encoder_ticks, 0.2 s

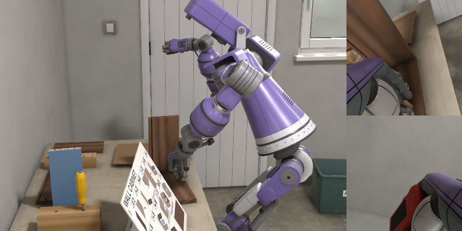R joints 64 25 6 136 14 -92 -55, 540 -322 391, 67 -66 -34, 74 66 17, 35, tips 3 22 122, 21 69 125, 5 75 126, -14 65 122. L joints 89 125 -115 131 125 -16 -76, 186 372 42, -3 -1 -100, -81 58 2, 14, tips 15 -32 124, 24 -61 125, 6 -61 125, -10 -40 66. Torso joints 393. Base. Camera -463 1886 791, 39 -87 -29, -91 -41 -1
2780,2327,2113,3599,2203,1005,1421,35,3,22,122,21,69,125,5,75,126,-14,65,122,3062,3466,734,3541,3471,1867,1182,14,15,-32,124,24,-61,125,6,-61,125,-10,-40,66,393,0,0,2048

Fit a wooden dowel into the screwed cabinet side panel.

2781,2327,2113,3599,2204,1004,1421,20,12,70,100,20,40,113,5,55,119,-13,61,121,3049,3489,763,3561,3468,1857,1193,15,15,-32,124,24,-61,125,6,-62,125,-10,-40,65,393,0,0,2048
